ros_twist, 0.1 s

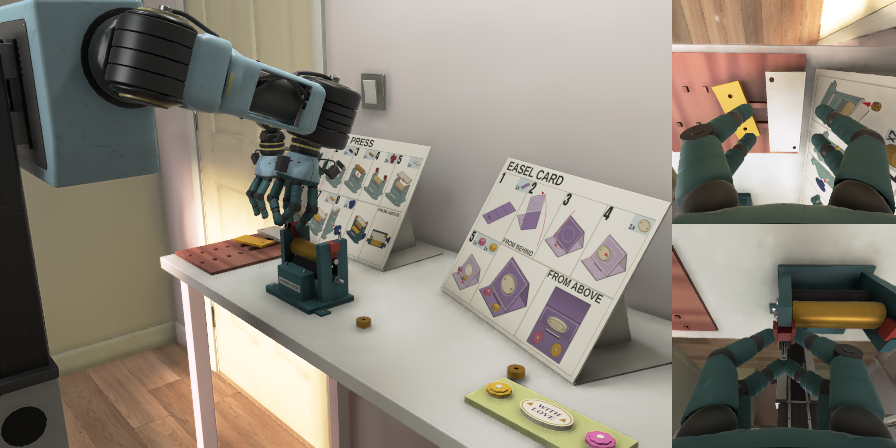R 425 62 136, -32 3 -95, 0 -100 -4, 15, tips 19 -15 130, 19 16 131, -19 5 126, -19 -5 126. L 569 346 83, 0 0 -100, 100 0 0, 64, tips 19 40 131, 19 -40 131, -19 -40 131, -19 40 131. Base. Camera -228 -994 479, 57 78 -27, 80 -60 -3

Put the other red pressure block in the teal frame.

right_twist: {linear: {x: 0.008, y: 0.005, z: -0.010}, angular: {x: -0.20, y: 0.07, z: 0.00}}
right_gripper: {position: 0.000}
right_thumb: {thumb_x: 0.000, thumb_y: 0.000, thumb_z: 0.000}
right_index: {index_x: 0.000, index_y: -0.012, index_z: -0.013}
right_middle: {middle_x: 0.000, middle_y: 0.000, middle_z: 0.000}
right_ring: {ring_x: 0.000, ring_y: 0.000, ring_z: 0.000}
left_twist: {linear: {x: 0.000, y: 0.000, z: 0.000}, angular: {x: 0.00, y: 0.00, z: 0.00}}
left_gripper: {position: 0.064}
left_thumb: {thumb_x: 0.000, thumb_y: 0.000, thumb_z: 0.000}
left_index: {index_x: 0.000, index_y: 0.000, index_z: 0.000}
left_middle: {middle_x: 0.000, middle_y: 0.000, middle_z: 0.000}
left_ring: {ring_x: 0.000, ring_y: 0.000, ring_z: 0.000}
cmd_vel: {linear: {x: 0.000, y: 0.000}, angular: {z: 0.00}}
